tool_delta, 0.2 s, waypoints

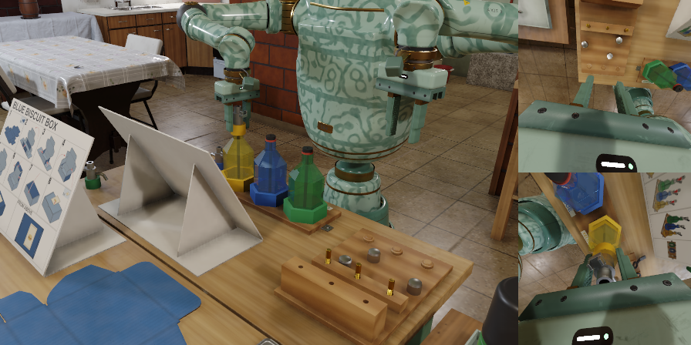R -54 400 1181, 0 100 0, -83 0 -56, 40. L 263 283 798, -1 100 0, -63 -1 78, 39. Base. Camera 590, 0 42 91, 100 -1 0

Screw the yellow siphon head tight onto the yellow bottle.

R500500500500500404490 L499501500500500500500 B500500499
